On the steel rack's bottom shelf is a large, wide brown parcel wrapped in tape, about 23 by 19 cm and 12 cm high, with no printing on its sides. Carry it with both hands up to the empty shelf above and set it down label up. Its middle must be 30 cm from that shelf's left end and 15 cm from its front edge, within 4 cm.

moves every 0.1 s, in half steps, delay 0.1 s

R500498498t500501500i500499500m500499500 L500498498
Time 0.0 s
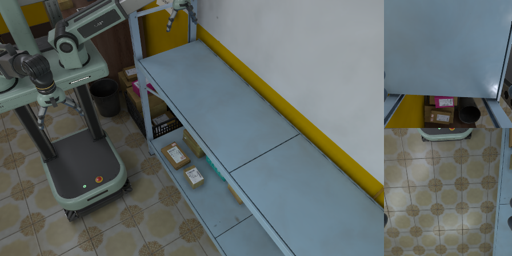C550 R384712436500600500586500552126t500425646i512574647m488574647e366661449 L495702580500600500414500448126t500575645i512426647m488426647e473651575

R502502501504504499500t500512500i500488500m500488500 L499500488
R508506506507512496500 L497502472
R515512513511522493500t500511499i500489499m500489499 L496504451
R522518515514530490500t500507499i500490499m500490499 L494506434
R528522520520536489500t500506500i500489500m500489500 L495508421
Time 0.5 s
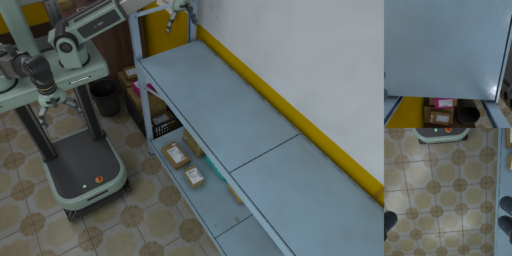C550 R385713437501600503588498547107t500437646i512561647m488561647e366662449 L495702577500600500414500448126t500575645i512426647m488426647e473651572

R530524521522540488500t500506500i500488500m500488500 L495510413
R532524523524542488500t500506500i500489500m500489500 L494510409
R532524523524544488500t500507500i500495500m500495500 L491512405
R534524522523544486500t500508500i500496500m500496500 L489512406
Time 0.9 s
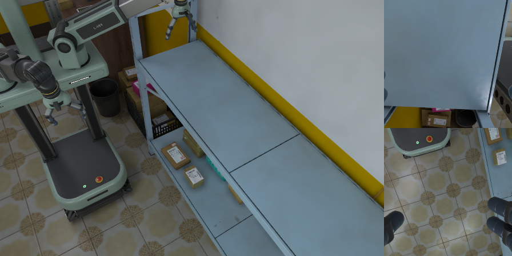C550 R390717440509599512595488528087t500444646i512548647m488548647e366665447 L495704564500600500414500448126t500575645i512426647m488426647e472653561

R535522518523544486500t500509500 L487512406
R538520513523544486500t500501500i500495500m500495500 L486510409
R540518511523544486500t500509500i500488499m500488499 L482510410
R541516506523544486500t500499500i500499500m500499500 L478510411
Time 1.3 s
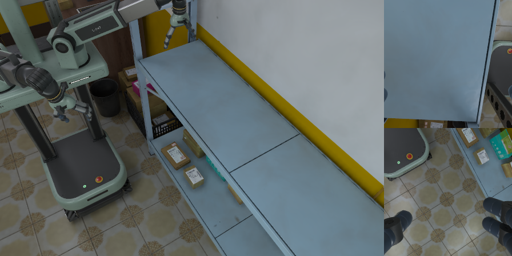C550 R396721444519596521598480503075t500453646i512544647m488544647e366670446 L493706550500600500414500448126t500575645i512426647m488426647e470655549

R542514504523544486500t500510500i500495500m500495500 L476512411
R542514502523544486500t500499500i500506501m500506501 L474512412
R543514500523544486500i500504500m500504500 L472512412
R543512498523544486500 L470510413
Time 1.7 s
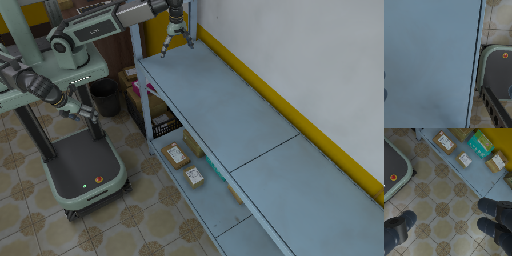C550 R403723445532591527594474477064t500458646i512539647m488539647e365674444 L490708536500600500414500448126t500575645i512426647m488426647e467657538

R542510494524544488500 L469510415
R540510488524544488500 L465510418
R541508484523544486500 L464512420
R540508480523544486500 L460512421
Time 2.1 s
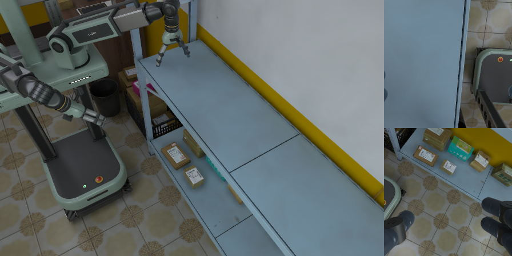C550 R411725445544585529583473452072t500455646i512544647m488544647e365679443 L485710523500600500414500448126t500575645i512426647m488426647e463658527

R540506478521544487500 L458512422
R539506476521544487500 L456512422
R539508474521544487500 L457512424
R538508470523544486500 L455512425
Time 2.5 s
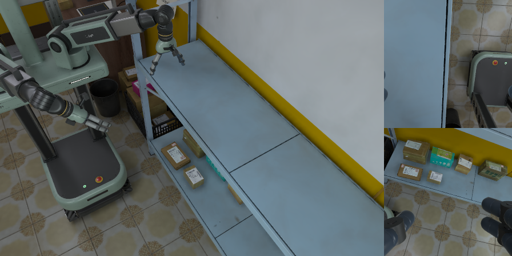C550 R417726441557578527567475430072t500455646i512544646m488544646e364683441 L479712510500600500414500448126t500575645i512426647m488426647e457660518

R535508467523544486500 L453512427
R532508461523544486500 L450510430
R529506458521544487500 L448510432
R526506456521542487500 L447510437
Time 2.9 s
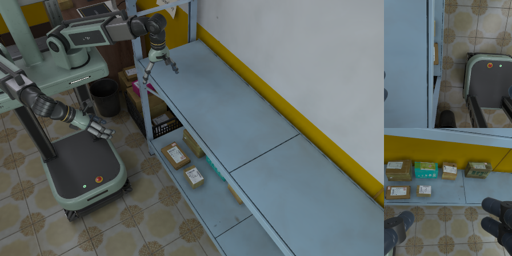C550 R424728436568570521547481414072t500455646i512544646m488544646e364688440 L472714499500600500414500448126t500575645i512426647m488426647e451662509

R524506457522540488500 L448510441
R521506458520538489500 L451510444
R520506462518536489500 L455510449
R516506465516532490500 L460508454
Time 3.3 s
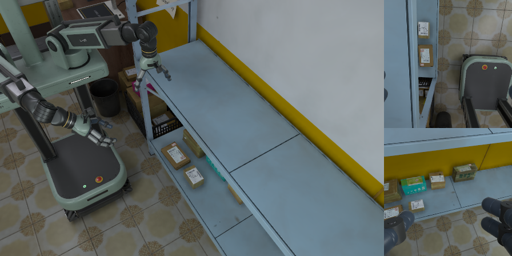C550 R428729429576564513526489404072t500455646i512544646m488544646e363692438 L464716489500600500414500448126t500575645i512426647m488426647e444664501

R515504470514528490500 L463506460
R512504472513524493500 L469506464
R511504477511522493500 L472504470
R508502482507516496500 L478504477
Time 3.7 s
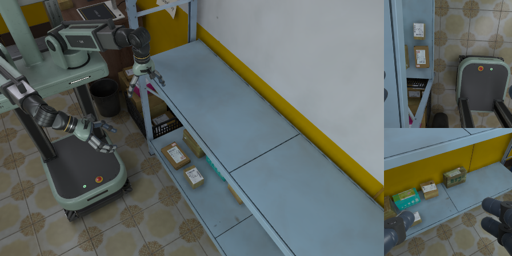C550 R431730424580559506510497401072t500455646i512544646m488544646e363695438 L458718483500600500414500448126t500575645i512426647m488426647e439665496

R505500488505510497500
hold
hold
hold
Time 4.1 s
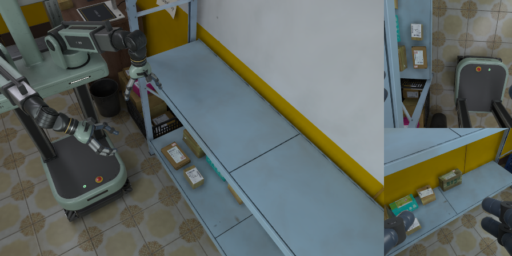C550 R432730422582557502503500400072t500455646i512544646m488544646e364696438 L456718480500600500414500448126t500575645i512426647m488426647e437666494

L500498500
hold
hold
L500496500
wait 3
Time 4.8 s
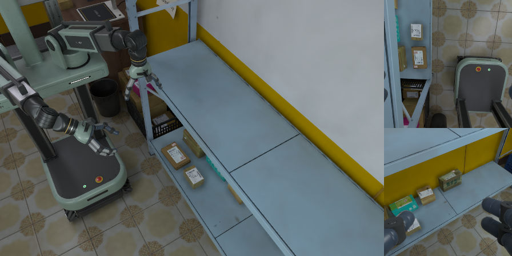C550 R432730422582557502502500400072t500455646i512544646m488544646e364696438 L456718480500600500414500448126t500575645i512426647m488426647e437666494

hold
Lt500502499i500498499m500498499
Lt500510494i500490495m500490495
Lt500519488i500480489m500480489
Lt500523483i500475484m500475484
Lt500518485i500480486m500480486
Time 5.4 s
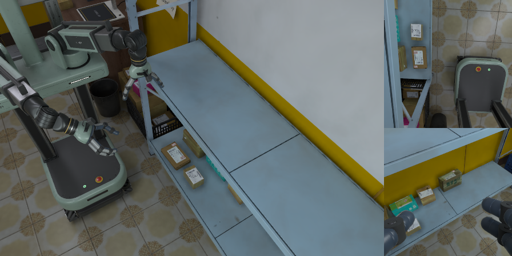C550 R432730422582557502502500400072t500455646i512544646m488544646e364696438 L456718480500600500414500448126t500588638i512413640m488413640e437666494

hold
hold
hold
hold
L500500498
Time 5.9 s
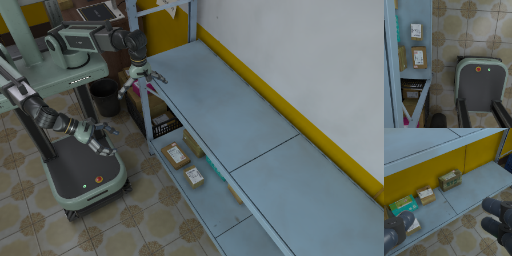C550 R432730422582557502502500400072t500455646i512544646m488544646e364696438 L456718480500600500414500448126t500602626i512398629m488398629e437666494

R498504500e499506502 L500506498e500506500
R498514500e499514502 L500514498e500516500
R498524500e500526502 L498524500e500526500
R500534500e500536502 L498534500e500536500
R500544498e500544502 L498544500e500546502
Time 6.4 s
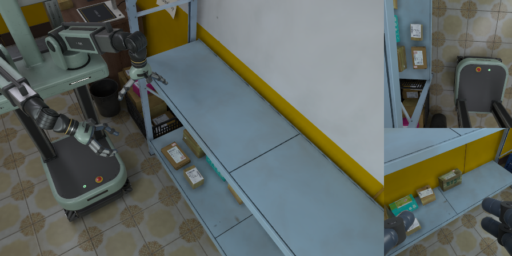C550 R432732422582557502502500400072t500455646i512544646m488544646e364698438 L456720480500600500414500448126t500602626i512398629m488398629e437668494

R500554498e500554502 L500554500e500554500
R500558498e500558502 L500558500e500558500
R500558500e500558502 L500556500e500558500
R498558500e500558502 L500556500e500558500
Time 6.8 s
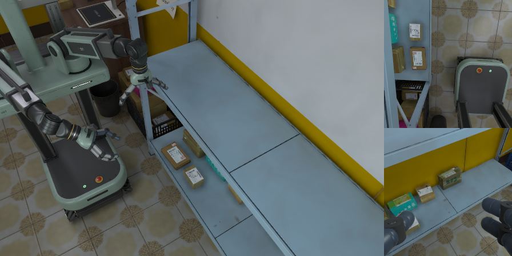C550 R432740422582557502502500400072t500455646i512544646m488544646e364705437 L456728480500600500414500448126t500602626i512398629m488398629e437675494

R498558500e500558502 L500556500e500558500
R498554500e500554502 L500554500e500556500
R500552500e500554502 L500554498e500554500
R500550500e500552502 L498550499e500552500
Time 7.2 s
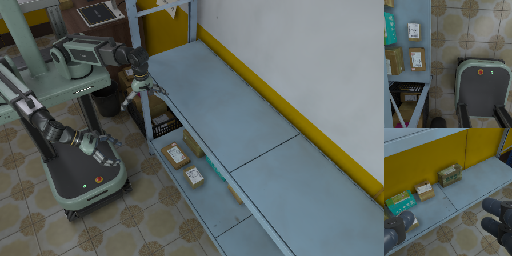C550 R432749422582557502502500400072t500455646i512544646m488544646e364715438 L456737480500600500414500448126t500602626i512398629m488398629e437684494

R500550500e500552502 L498550499e500552500
R500550500e500552502 L498548500e500550500
R498546500e500548502 L500546500e500548500
R498550499e500552502 L500550500e500552500
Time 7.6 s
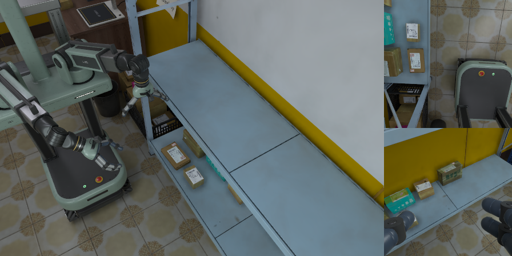C550 R432757422582557502502500400072t500455646i512544646m488544646e364723438 L456745480500600500414500448126t500602626i512398629m488398629e437693494

R498554499e500556502 L500556500e500558500
R500560498e500562500 L500560500e500562500
R500562500e500564502 L500562500e500564500
R500560500e500562502 L500558500e500560500
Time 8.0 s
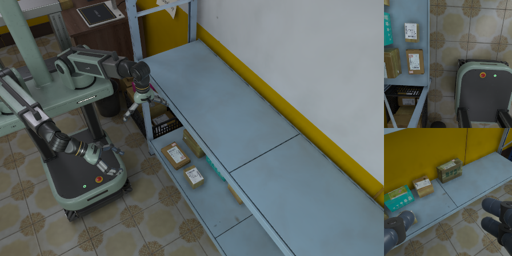C550 R432766422582557502502500400072t500455646i512544646m488544646e364731438 L456754480500600500414500448126t500602626i512398629m488398629e437701494

R500560500e500562502 L498560500e500562500
R500558500e500558502 L498556500e498558500
R500556500e500556502 L498556499e500558500
R500554500e500554502 L500554498e500556500
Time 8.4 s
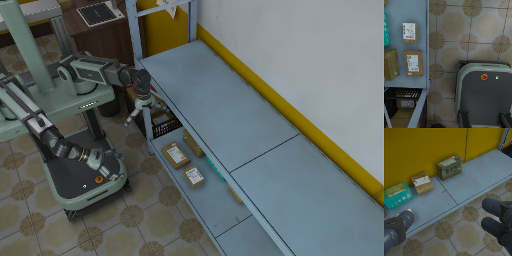C550 R432775422582557502502500400072t500455646i512544646m488544646e364741438 L456764480500600500414500448126t500602626i512398629m488398629e437711494

R498556500e500556502 L500556498e500558500
R498558500e500558502 L500558500e500560500
R498556500e500556502 L500556500e500558500
R500552498e500554500 L500552500e500554500
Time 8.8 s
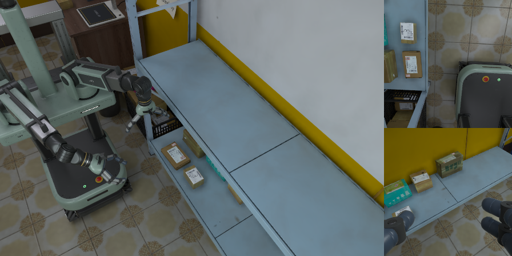C550 R432784422582557502502500400072t500455646i512544646m488544646e364750438 L456773480500600500414500448126t500602626i512398629m488398629e437720494

R500554498e500556500 L500554500e500556500
R500556498e500558500 L500556500e500558500
R500558500e500560502 L498558500e500560500
R500556500e500556502 L498556500e498558500
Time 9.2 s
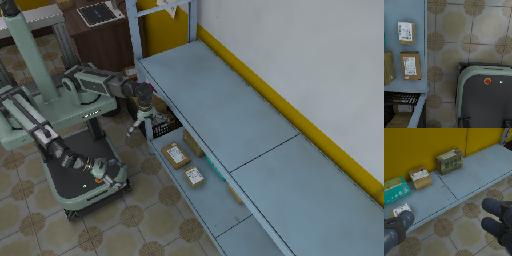C550 R432793422582557502502500400072t500455646i512544646m488544646e364759438 L456781480500600500414500448126t500602626i512398629m488398629e437729494

R500554500e500556502 L498554500e500556500
R498552500e500552502 L500550500e500552500
R498548500e500550502 L500548500e500550500
R498552500e500554502 L500552500e500554500
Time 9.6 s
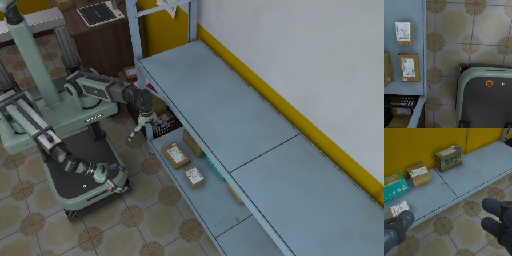C550 R432802422582557502502500400072t500455646i512544646m488544646e364768438 L456790480500600500414500448126t500602626i512398629m488398629e437737494

R500552500e500554502 L500552500e500556500
R500550500e500554502 L500550498e500554500
R500542500e500546502 L500542498e502546500
R500534498e500536502 L500534498e500536500
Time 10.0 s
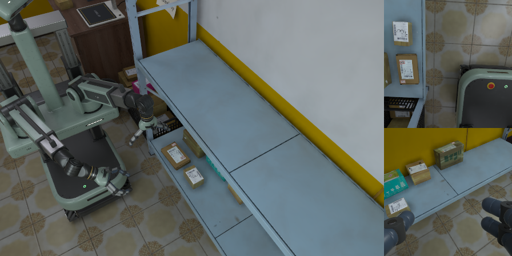C550 R432810422582557502502500400072t500455646i512544646m488544646e364776438 L456798480500600500414500448126t500602626i512398629m488398629e437746494

R500522498 L500522500
R500514498 L498512500
L498506500
hold
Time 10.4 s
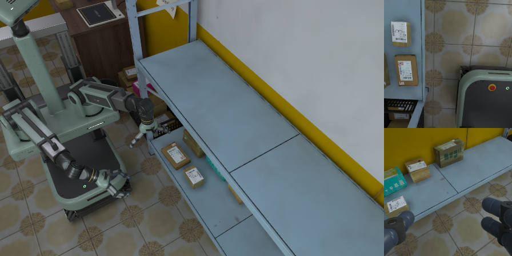C550 R432814422582557502502500400072t500455646i512544646m488544646e364781437 L456803480500600500414500448126t500602626i512398629m488398629e437750494

hold
L500500500
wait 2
Re500502502 L500500500e500502500
R500504500 L500506500
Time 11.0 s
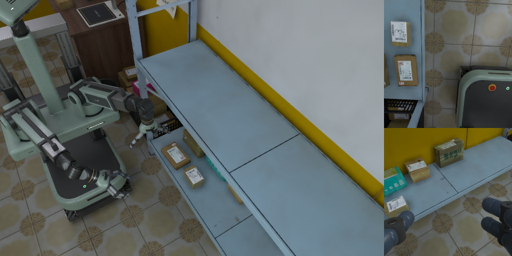C550 R432815422582557502502500400072t500455646i512544646m488544646e364781437 L456803480500600500414500448126t500602626i512398629m488398629e437751494

R500512500e500514502 L500512500e500514500
R500522500e500524502 L500522500e500524500
R500534500e500534502 L500532500e500534500
R498542500e500544502 L500542500e500544500
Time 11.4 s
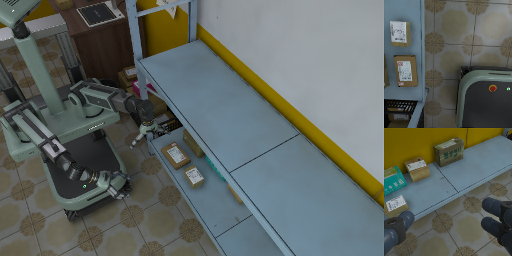C550 R432817422582557502502500400072t500455646i512544646m488544646e364783437 L456806480500600500414500448126t500602626i512398629m488398629e437753494

R498550500e499552502 L498552500e500554500
R498562500e499560502 L498562499e498562500
R500564500e500562502 L498564499e498564500
R500560500e500560502 L500560498e500560500
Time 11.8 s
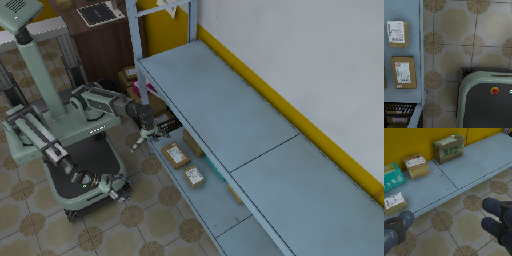C550 R432826422582557502502500400072t500455646i512544646m488544646e364790438 L456814480500600500414500448126t500602626i512398629m488398629e437760494

R500560500e500560502 L500558500e500560500
R500560500e500560502 L500558500e500560500
R500556500e500558502 L500556500e500558500
R500558500e500560502 L500558500e500560500
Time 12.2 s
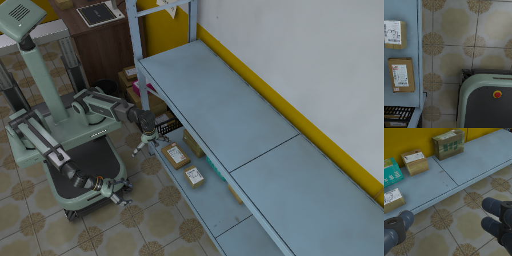C550 R432836422582557502502500400072t500455646i512544646m488544646e364800438 L456824480500600500414500448126t500602626i512398629m488398629e437770494

R500558500e500560502 L500560500e500562500
R500562500e500562502 L500560500e500562500
R500558498e500560500 L500558500e500560500
R498558499e500560500 L500558500e500560500
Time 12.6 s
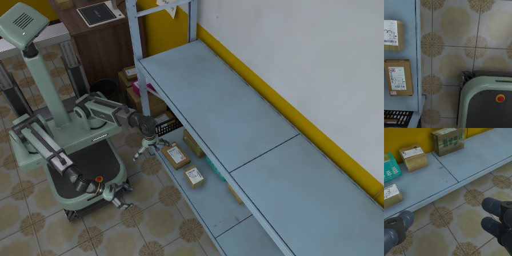C550 R432845422582557502502500400072t500455646i512544646m488544646e364809438 L456833480500600500414500448126t500602626i512398629m488398629e437779494

R498560499e498560500 L500560500e500562500
R498558500e499560502 L500558500e500560500
R500560500e500560502 L500560500e500562500
R500562500e500562502 L500560500e500562500
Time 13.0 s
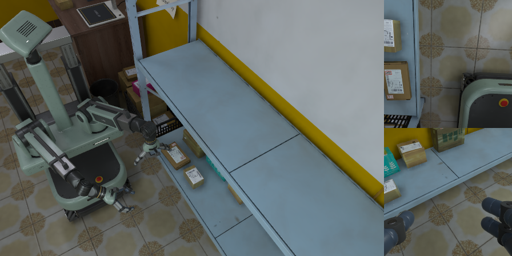C550 R432854422582557502502500400072t500455646i512544646m488544646e364819438 L456843480500600500414500448126t500602626i512398629m488398629e437789494

R500560500e500560502 L498560500e498562500
R500560500e500560502 L498560500e498562500
R500556500e500558502 L498556499e500558500
R500554500e500556502 L500554498e500556500
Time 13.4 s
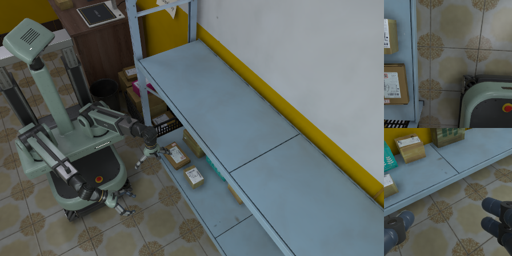C550 R432864422582557502502500400072t500455646i512544646m488544646e364829438 L456852480500600500414500448126t500602626i512398629m488398629e437798494

R500556500e500556502 L500554498e500556500
R500558500e500558502 L500556500e500558500
R500556500e500556502 L500556500e500558500
R500554500e500556502 L500556500e500556500
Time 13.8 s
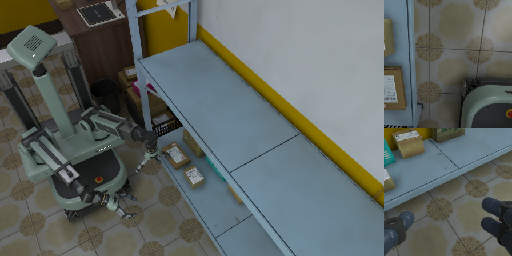C550 R432873422582557502502500400072t500455646i512544646m488544646e364838438 L456861480500600500414500448126t500602626i512398629m488398629e437807494

R500550500e500552502 L500552500e500554500
R498554500e500554502 L500554500e500556500
R498552500e500554502 L500552500e500554500
R498554499e500556500 L500552500e500556500
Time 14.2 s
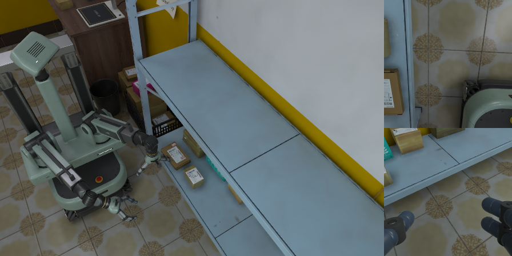C550 R432881422582557502502500400072t500455646i512544646m488544646e364846438 L456870480500600500414500448126t500602626i512398629m488398629e437816494

R500558498e500558500 L500556500e500558500
R500556498e500556500 L500554500e500556500
R500552500e500554502 L500552500e500554500
R500550500e500552502 L500552500e500554500
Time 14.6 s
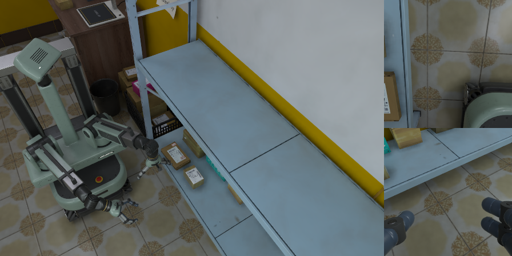C550 R432890422582557502502500400072t500455646i512544646m488544646e364855438 L456879480500600500414500448126t500602626i512398629m488398629e437825494

R500548500e500550502 L498548500e500552500
R500542500e500546502 L498542500e500546500
R500534500e500536502 L500532500e500536500
R500522500 L500524500
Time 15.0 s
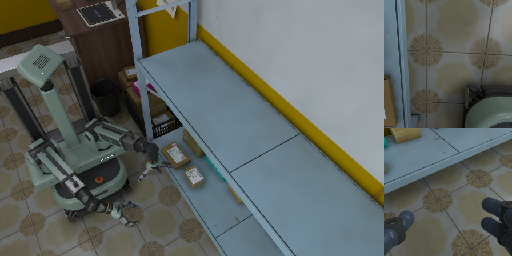C550 R432898422582557502502500400072t500455646i512544646m488544646e364863438 L456886480500600500414500448126t500602626i512398629m488398629e437833494

R500512500
hold
hold
hold
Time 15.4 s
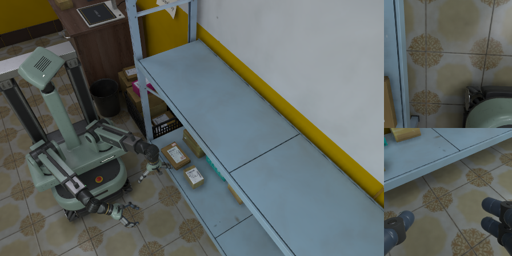C550 R432900422582557502502500400072t500455646i512544646m488544646e364866438 L456888480500600500414500448126t500602626i512398629m488398629e437836494

hold
R517504519500498498500 L519502512500498500500
R537508540501494496500 L541504525
R560514568502488493500 L568506541500496500500
R576516584502484491500 L585506551
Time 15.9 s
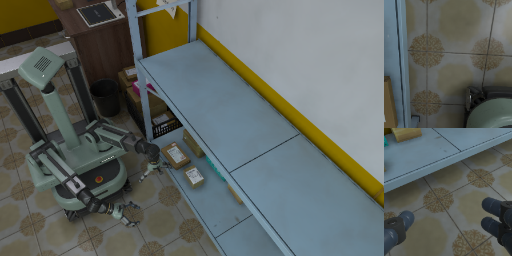C550 R434901424582557503503500400072t500455646i512544646m488544646e365867439 L458889481500600500415500448126t500602626i512398629m488398629e439836495

R588518598503482489500 L597508561500496500500
R592520605503480489500 L605510567500496500500
R592522613505480488500 L606512573500494500500
R589522618505480488500 L606512579
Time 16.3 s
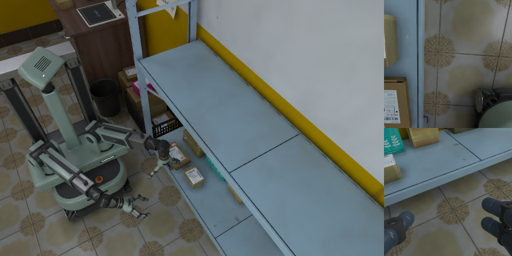C550 R447903438584552511512501401072t500455646i512544646m488544646e375871446 L472890490499600500416499446126t500602626i512398629m488398629e452837501

R585520621503480489500 L602512586501494498500
R582520624503480489500 L599514593
R579518627503480489500 L596514598501494498500
R575518630505480488500 L593516603
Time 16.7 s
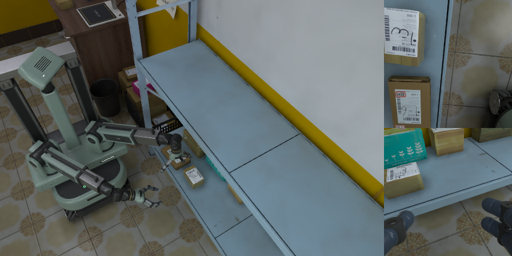C550 R460907457586547521523502403072t500455646i512544646m488544646e386876455 L488892503499600500417499444126t500602626i512398629m488398629e466838511

R567520632505480488500 L590516608500494498500
R564518635505482486500 L585516611
R558518636503482489500 L580518616500494500500
R555518639503482489500 L577518619
